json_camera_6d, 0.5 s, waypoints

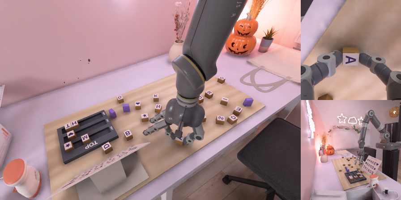R 103 130 555, 1 74 68, -92 -25 29, 24, tips 0 -25 176, 30 116 165, 0 22 178, -30 116 165. Base. Camera 510, -5 -75 -66
{"arm": {"position": [0.103, 0.130, 0.555], "rotation": [-0.386, 0.628, -0.676, -0.922, -0.252, 0.293], "gripper": 0.024, "thumb": [0.000, -0.025, 0.176], "index": [0.030, 0.116, 0.165], "middle": [0.000, 0.022, 0.178], "ring": [-0.030, 0.116, 0.165]}, "base": [0.000, 0.000, 0.000]}

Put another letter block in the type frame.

{"arm": {"position": [0.092, 0.100, 0.529], "rotation": [-0.333, 0.637, -0.695, -0.943, -0.218, 0.252], "gripper": 0.009, "thumb": [0.000, -0.021, 0.175], "index": [0.030, 0.111, 0.167], "middle": [0.000, 0.017, 0.177], "ring": [-0.030, 0.109, 0.169]}, "base": [0.000, 0.000, 0.000]}
